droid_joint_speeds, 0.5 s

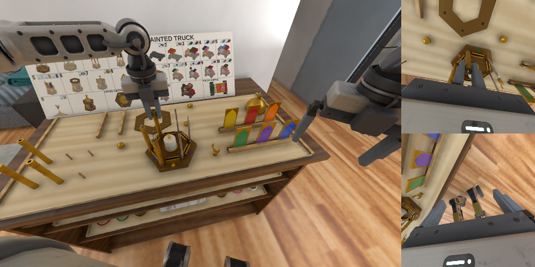R joints 113 55 -96 121 -73 94 -97, 359 -203 194, 0 0 -100, -31 -95 0, 110. L joints 107 51 -104 103 -80 87 -105, 444 234 138, 0 0 -100, 42 -91 0, 16. Torso joints 353. Base. Head 12 46. Camera 119 17 427, 68 14 -72, 21 -98 0

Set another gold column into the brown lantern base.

[0.00, 0.00, 0.00, 0.00, 0.00, 0.00, 0.00, 0.00, -0.04, 0.00, -0.02, 0.01, -0.04, -0.04, 0.01, 0.91, 0.000, 0.000, 0.000, 0.000, 0.00, 0.00]
